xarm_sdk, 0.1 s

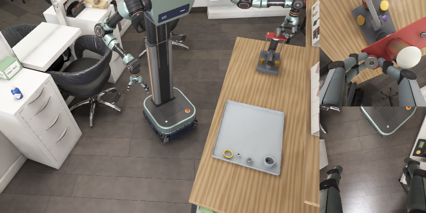R 159 -338 816, 0 0 -100, 64 77 0, 126, tips 0 -75 146, 12 74 147, -12 74 147. L 491 678 1070, 0 0 -100, -99 -13 0, 19, tips 0 18 145, 12 -19 146, -12 -18 146. Base. Camera 1374 -766 2129, -58 28 -77, 50 86 -6
right.set_servo_cartesian([158.8, -337.9, 816.5, -179.9, 0.1, 140.1])
right.set_gripper_position(850)
right.move_thumb(0.0, -74.9, 145.6)
right.move_index(11.5, 73.7, 146.7)
right.move_middle(-11.5, 73.7, 146.7)
left.set_servo_cartesian([491.3, 678.3, 1069.6, 179.9, -0.1, -82.5])
left.set_gripper_position(131)
left.move_thumb(0.0, 18.0, 145.4)
left.move_index(11.5, -18.7, 146.2)
left.move_middle(-11.5, -18.4, 146.3)
base.move(0.0, 0.0, 0.0)

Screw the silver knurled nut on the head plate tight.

right.set_servo_cartesian([159.0, -337.8, 816.6, -179.9, 0.1, 140.1])
right.move_index(11.5, 73.6, 146.8)
right.move_middle(-11.5, 73.6, 146.8)
left.set_servo_cartesian([491.6, 678.2, 1069.7, 179.8, -0.1, -84.9])
left.set_gripper_position(20)
left.move_thumb(0.0, 4.6, 140.5)
left.move_index(11.5, -8.9, 143.5)
left.move_middle(-11.5, -9.3, 143.6)
base.move(0.0, -0.1, 0.0)
